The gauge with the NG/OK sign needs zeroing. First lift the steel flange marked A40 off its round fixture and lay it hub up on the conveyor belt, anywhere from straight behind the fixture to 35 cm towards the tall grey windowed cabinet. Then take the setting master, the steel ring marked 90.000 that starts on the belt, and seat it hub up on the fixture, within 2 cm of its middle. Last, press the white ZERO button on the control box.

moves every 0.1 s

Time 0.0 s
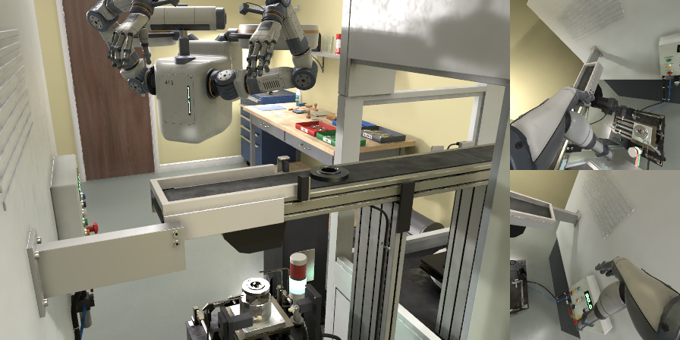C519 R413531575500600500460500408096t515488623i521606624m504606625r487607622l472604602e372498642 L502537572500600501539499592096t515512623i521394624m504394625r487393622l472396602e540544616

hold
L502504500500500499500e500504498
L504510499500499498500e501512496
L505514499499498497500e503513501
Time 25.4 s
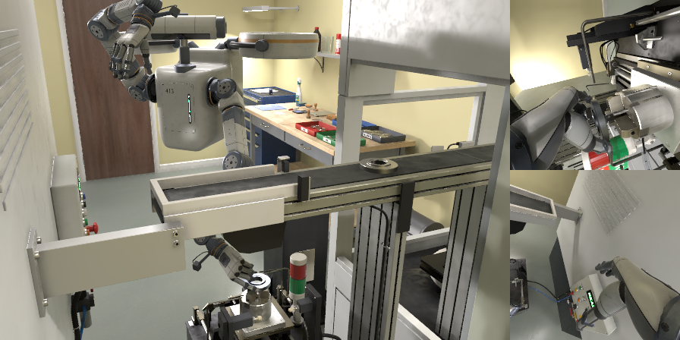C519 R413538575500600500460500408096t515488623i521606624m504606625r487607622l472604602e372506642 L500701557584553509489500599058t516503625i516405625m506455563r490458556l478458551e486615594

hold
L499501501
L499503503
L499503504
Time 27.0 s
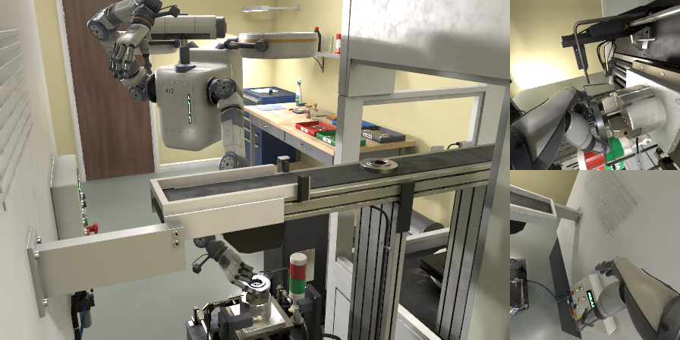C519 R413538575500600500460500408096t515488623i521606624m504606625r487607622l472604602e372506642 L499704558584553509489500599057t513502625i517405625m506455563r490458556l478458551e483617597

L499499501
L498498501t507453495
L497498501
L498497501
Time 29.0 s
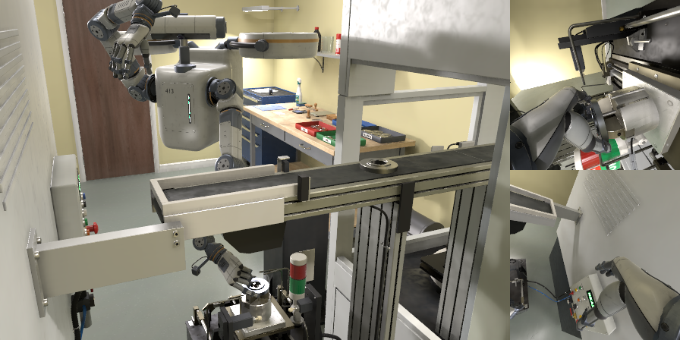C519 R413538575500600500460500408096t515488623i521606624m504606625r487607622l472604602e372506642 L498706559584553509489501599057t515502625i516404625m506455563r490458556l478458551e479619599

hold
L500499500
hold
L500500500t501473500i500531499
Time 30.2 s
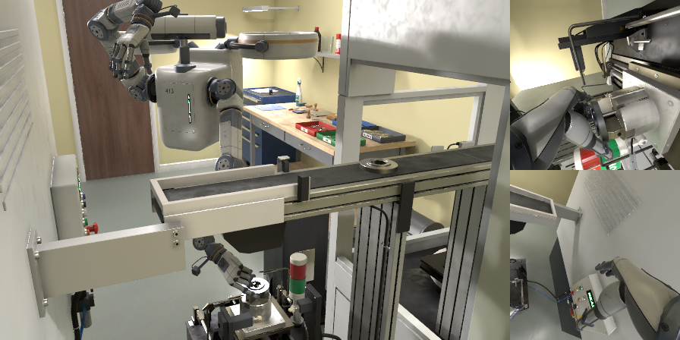C519 R413538575500600500460500408096t515488623i521606624m504606625r487607622l472604602e372506642 L498706559584553509489501599071t515512623i515394624m506457570r490459561l478460554e479619599

L500498500m500499504r500500502l500500503
L500490500l500500502
L499479500r500500502
L496468500m500500501r500500502l501500501
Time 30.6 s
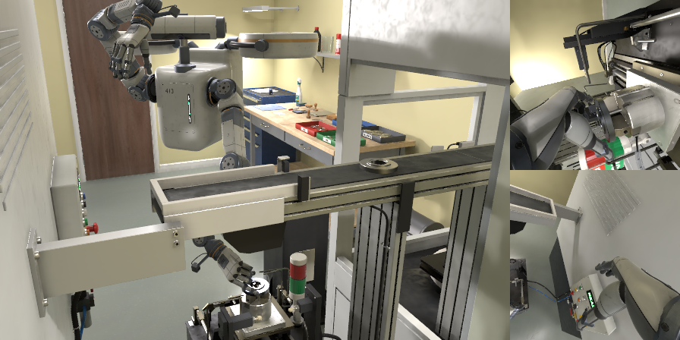C519 R413538575500600500460500408096t515488623i521606624m504606625r487607622l472604602e372506642 L498702559584553509489501599072t515512623i515394624m506456573r490459563l478460558e485616596

L492463501500501500500r500500502l501500501
L485466503498506501500r500500502
L477473505496511502500
L472480506495515502500l500501501e503492493
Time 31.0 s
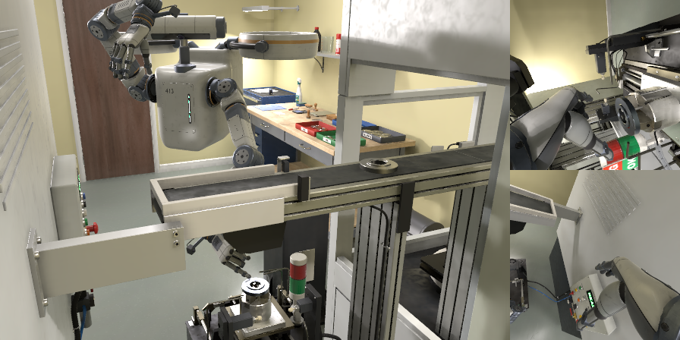C519 R413538575500600500460500408096t515488623i521606624m504606625r487607622l472604602e372506642 L492688560583555499498504600072t515512623i515394624m506456574r490459565l479460559e495609590

L469485507495517503500r500501501
L468488506495517503500
L467488506495517503500
L468488507495516503500
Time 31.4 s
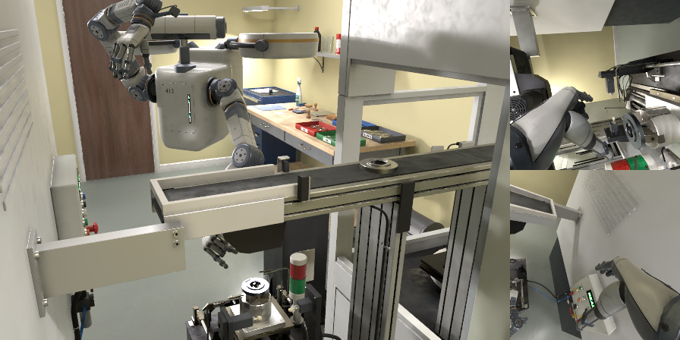C519 R413538575500600500460500408096t515488623i521606624m504606625r487607622l472604602e372506642 L478681561577558474523512597072t515512623i515394624m506456574r490460566l478461560e494608588

L468488507494517503500
L468489506494517503500
L468489506495517503500e490498496
L469489505495517503500e492499497
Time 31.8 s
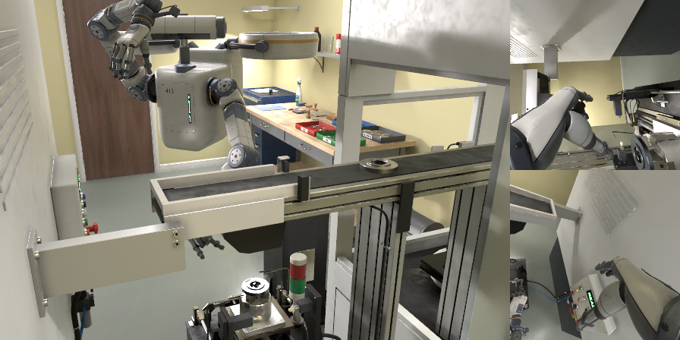C519 R413538575500600500460500408096t515488623i521606624m504606625r487607622l472604602e372506642 L463676563565558451546521586072t515512623i515394624m506456574r490460566l478461560e490608588

L469489505495517504500e498503502
L470490505495517503500e503506506
L469490504494517503500e504506507
L470490504494517503500e505505507
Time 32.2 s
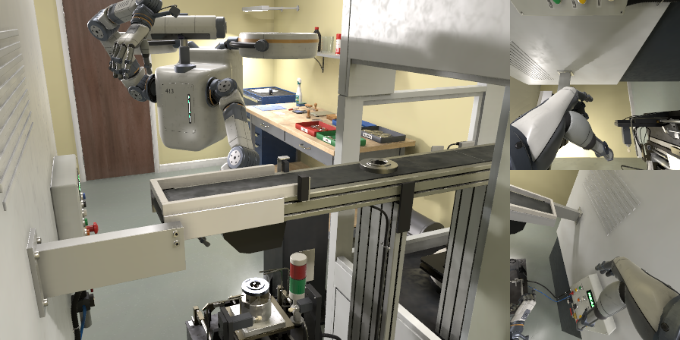C519 R413538575500600500460500408096t515488623i521606624m504606625r487607622l472604602e372506642 L449672564547556432565530570072t515512623i515394624m506456574r490460566l478461560e490609589

L470490504495517504500e504504505
L469490503495517504500
L469490502494517503500
L469490502494517503500
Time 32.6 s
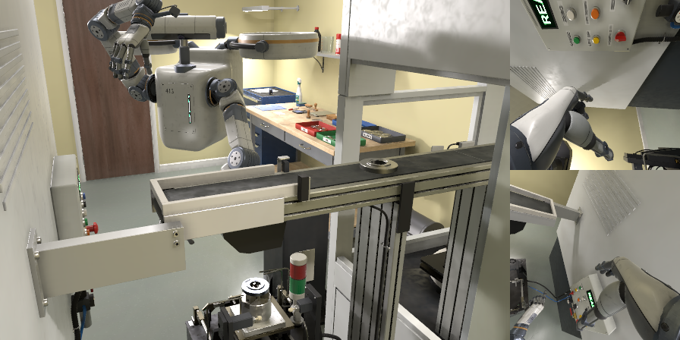C519 R413538575500600500460500408096t515488623i521606624m504606625r487607622l472604602e372506642 L434667565524552418578539548072t515512623i515394624m506456574r490460566l478461560e490610590

L469491502494517504500
L469490502495517504500
L469490502495518503500
L470491501495517503500e490492491
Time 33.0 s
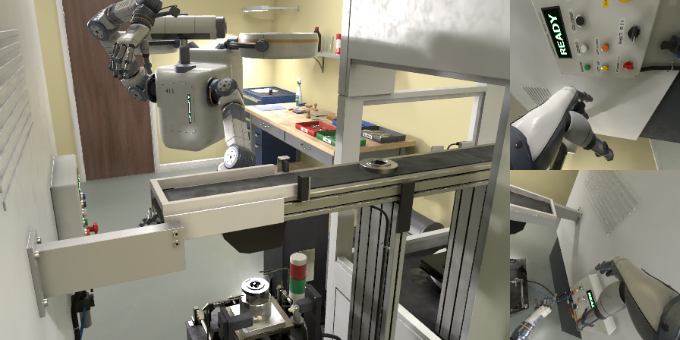C519 R413538575500600500460500408096t515488623i521606624m504606625r487607622l472604602e372506642 L420662565499546411586546523072t515512623i515394624m506456574r490460566l478461560e487608587

L469491501495517504500e488492491
L469491501495518504500e491494494
L470492501495517503500e496497497
L469491500494517503500
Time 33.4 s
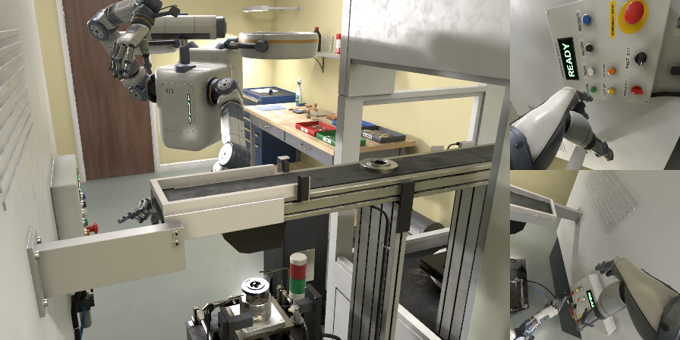C519 R413538575500600500460500408096t515488623i521606624m504606625r487607622l472604602e372506642 L405658565474538411585552497072t515512623i515394624m506456574r490460566l478461560e483605584

L469491500494517503500
L469491500495517503500
L472492501496516503500e491497498
L478493500496512503500e494499499
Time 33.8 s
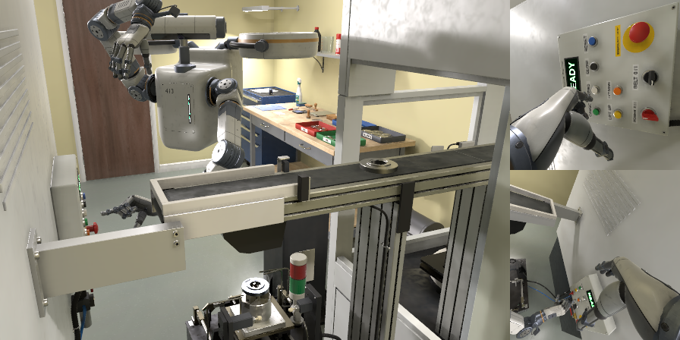C519 R413538575500600500460500408096t515488623i521606624m504606625r487607622l472604602e372506642 L391654565451529418579555472072t515512623i515394624m506456574r490460566l478461560e478603582

L486496500498508502500
L493498500499505501500
hold
L500500500
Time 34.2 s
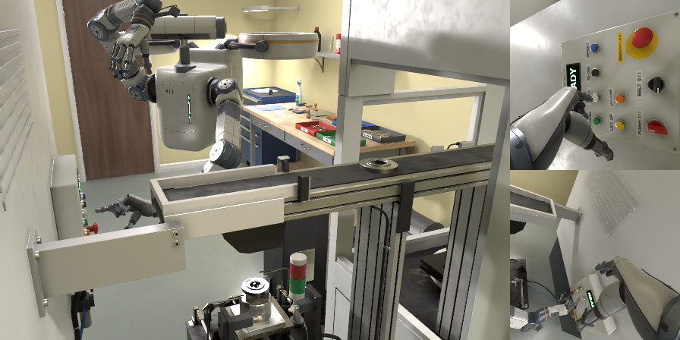C519 R413538575500600500460500408096t515488623i521606624m504606625r487607622l472604602e372506642 L387653566444526421575555465072t515512623i515394624m506456574r490460566l478461560e477603582

hold
hold
L498499499
L495499498
L494499497
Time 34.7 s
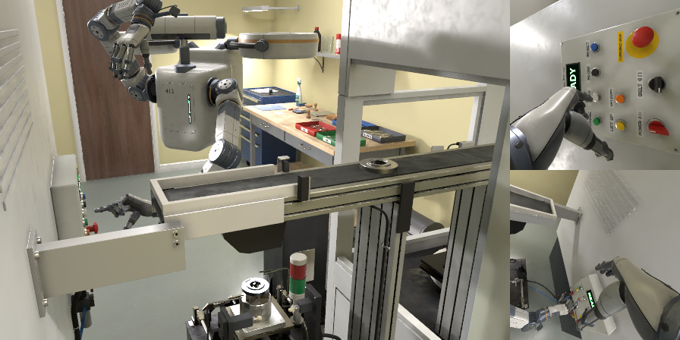C519 R413538575500600500460500408096t515488623i521606624m504606625r487607622l472604602e372506642 L386653565444526421575555465072t515512623i515394624m506456574r490460566l478461560e476603582

L495499498
L496499498
L496499497
L495499497
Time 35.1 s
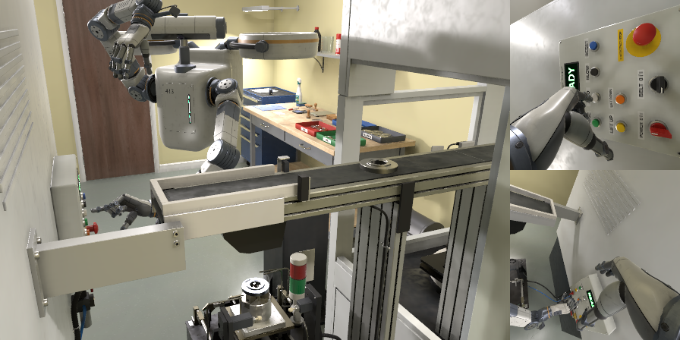C519 R413538575500600500460500408096t515488623i521606624m504606625r487607622l472604602e372506642 L384652564444526421575555465072t515512623i515394624m506456574r490460566l478461560e475603582

L495499498
L495499498
L495499498
L495500498
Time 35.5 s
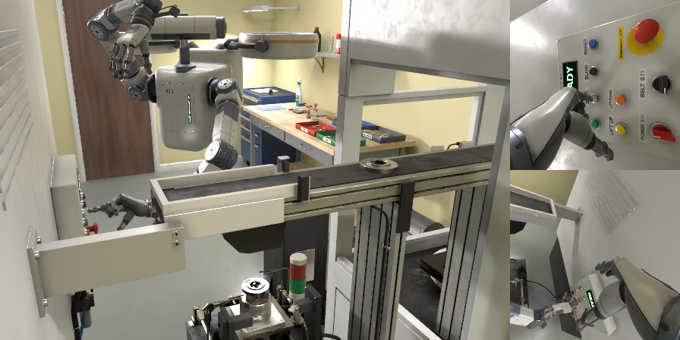C519 R413538575500600500460500408096t515488623i521606624m504606625r487607622l472604602e372506642 L382652563444526421575556465072t515512623i515395624m506456574r490460566l478461560e473603582

L495500498
L494500498
L493500497
L500500499500500500500
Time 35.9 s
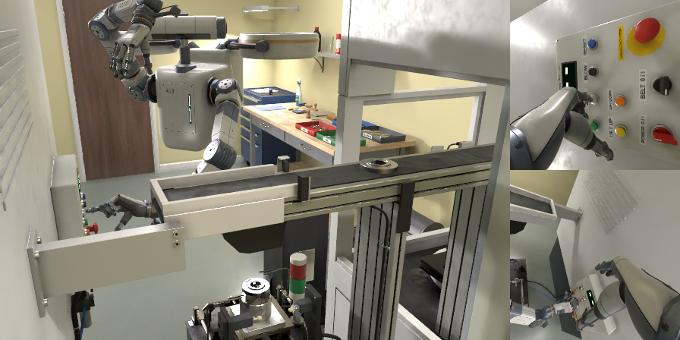C519 R414538575500600500460500408096t515488623i521606624m504606625r487607622l472604602e372506642 L380652563443526422575556464071t515512623i514396624m506456574r490460566l478461560e472603582

Li501498499
Li501498499
Li501498499
hold
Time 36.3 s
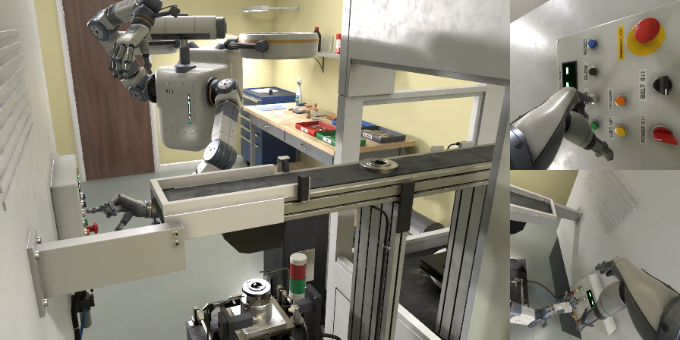C519 R413538575500600500460500408096t515488623i521606624m504606625r487607622l472604602e372506642 L381652563443525422575556464070t515512623i515397624m506456574r490460566l478461560e472603582

Li501495499
L499501499500499499500
L505501501i501495498
L513500505
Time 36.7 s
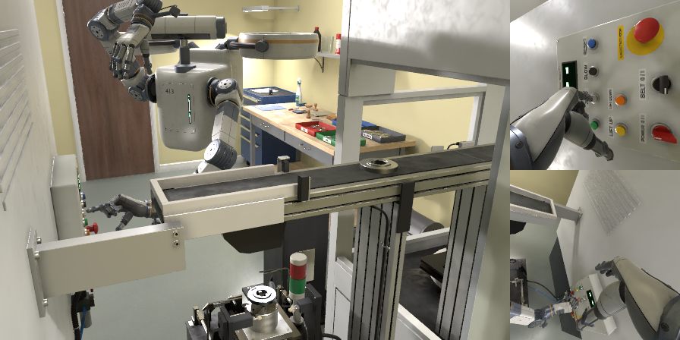C519 R413538575500600500460500408096t515488623i521606624m504606625r487607622l472604602e372506642 L382652563444526422575556464072t515512623i515394623m506456574r490460566l478461560e473603582

L522500509500499500500i501497499
L530501512i499501501
L532501513i499502501
L531500512i499503501
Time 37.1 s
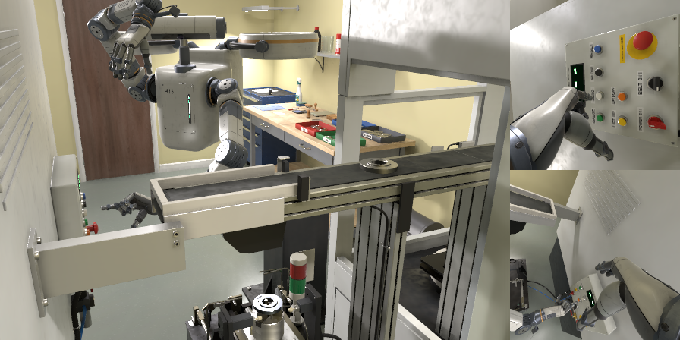C519 R413538575500600500460500408096t515488623i521606624m504606625r487607622l472604602e372506642 L393652568444526421575556465072t515512623i515393623m506456574r490460566l478461560e482602582

L527500510e525500504
L521501508e521501505
L514500505
L508500503
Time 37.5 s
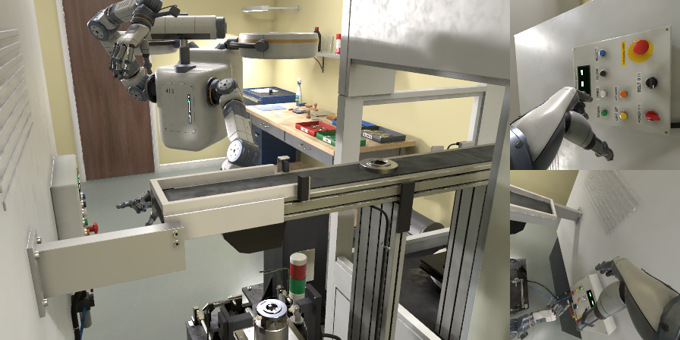C519 R413538575500600500460500408096t515488623i521606624m504606625r487607622l472604602e372506642 L403652572444526421575556465072t515512623i515394624m506456574r490460566l478461560e491602583

L504501501
hold
L500500500
hold
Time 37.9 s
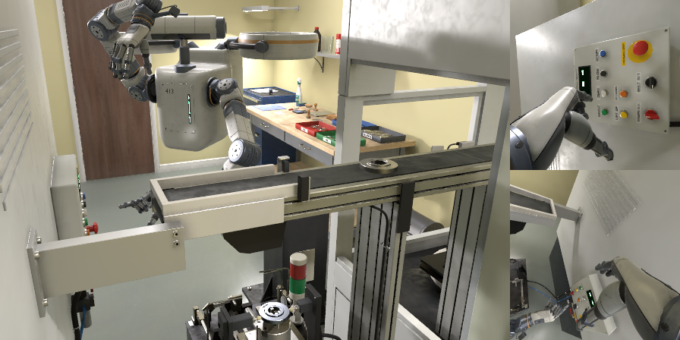C519 R413538575500600500460500408096t515488623i521606624m504606625r487607622l472604602e372506642 L404652572444526421575556465072t515512623i515394624m506456574r490460566l478461560e492602583

hold
hold
hold
hold
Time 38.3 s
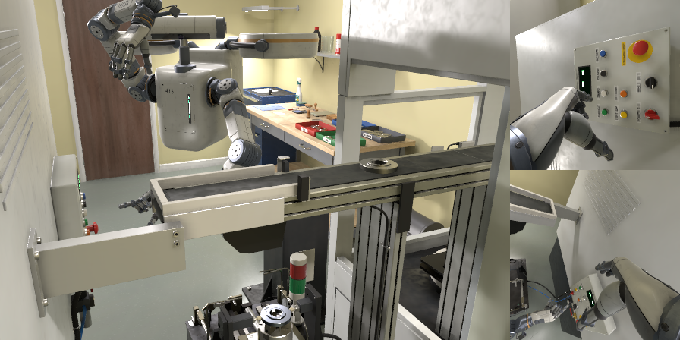C519 R413538575500600500460500408096t515488623i521606624m504606625r487607622l472604602e372506642 L404652572444526421575556465072t515512623i515394624m506456574r490460566l478461560e492602583

hold
hold
hold
hold
hold
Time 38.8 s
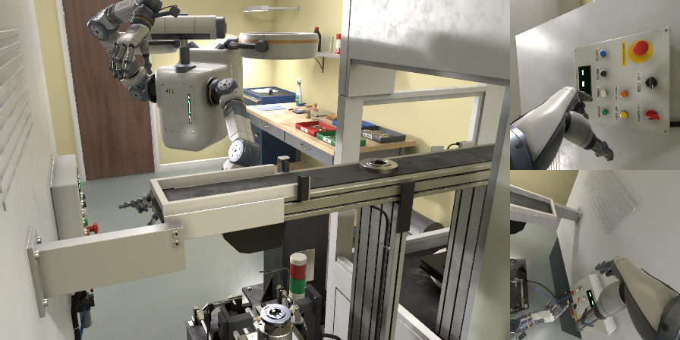C519 R413538575500600500460500408096t515488623i521606624m504606625r487607622l472604602e372506642 L404652572444526421575556465072t515512623i515394624m506456574r490460566l478461560e492602583

hold
hold
hold
hold
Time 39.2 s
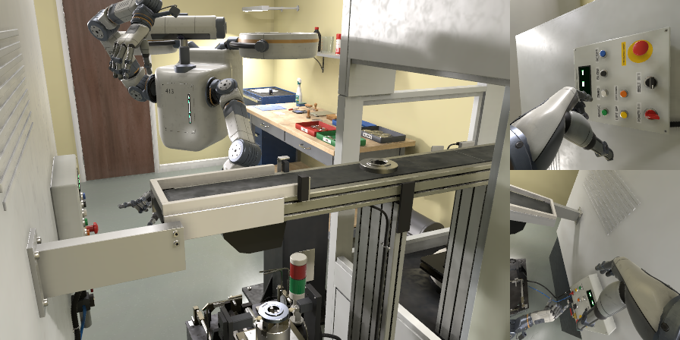C519 R413538575500600500460500408096t515488623i521606624m504606625r487607622l472604602e372506642 L404652572444526421575556465072t515512623i515394624m506456574r490460566l478461560e492602583

hold
hold
hold
hold
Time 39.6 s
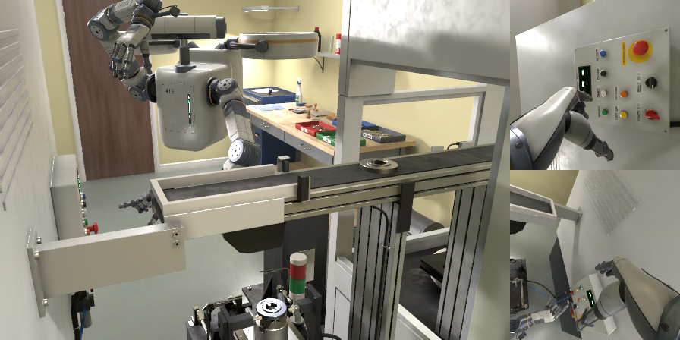C519 R413538575500600500460500408096t515488623i521606624m504606625r487607622l472604602e372506642 L404652572444526421575556465072t515512623i515394624m506456574r490460566l478461560e492602583

hold
hold
hold
hold
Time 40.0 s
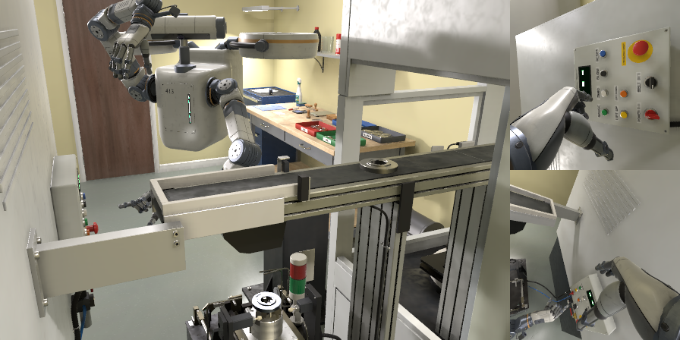C519 R413538575500600500460500408096t515488623i521606624m504606625r487607622l472604602e372506642 L404652572444526421575556465072t515512623i515394624m506456574r490460566l478461560e492602583

hold
hold
hold
hold
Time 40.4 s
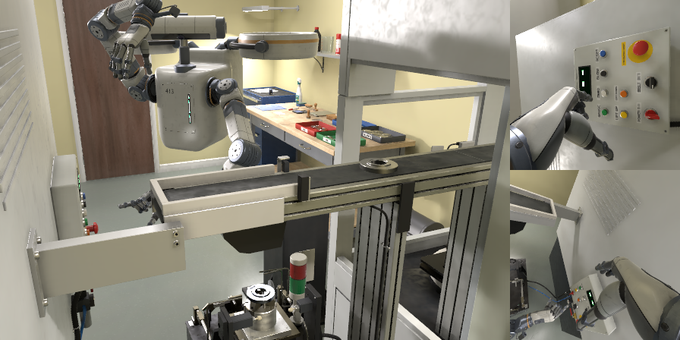C519 R413538575500600500460500408096t515488623i521606624m504606625r487607622l472604602e372506642 L404652572444526421575556465072t515512623i515394624m506456574r490460566l478461560e492602583

hold
hold
hold
hold
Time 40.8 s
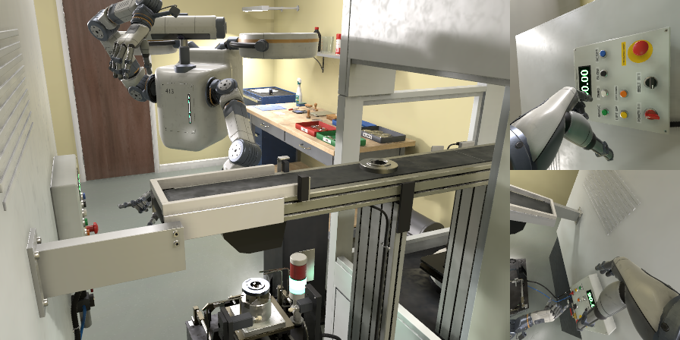C519 R413538575500600500460500408096t515488623i521606624m504606625r487607622l472604602e372506642 L404652572444526421575556465072t515512623i515394624m506456574r490460566l478461560e492602583

hold
hold
hold
hold
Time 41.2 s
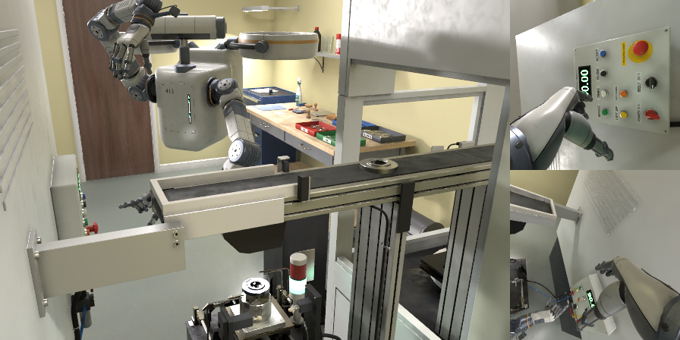C519 R413538575500600500460500408096t515488623i521606624m504606625r487607622l472604602e372506642 L404652572444526421575556465072t515512623i515394624m506456574r490460566l478461560e492602583

hold
hold
hold
hold
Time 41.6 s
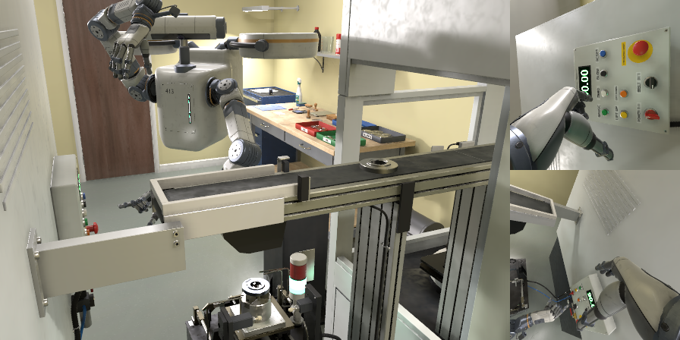C519 R413538575500600500460500408096t515488623i521606624m504606625r487607622l472604602e372506642 L404652572444526421575556465072t515512623i515394624m506456574r490460566l478461560e492602583

hold
hold
hold
hold
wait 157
done
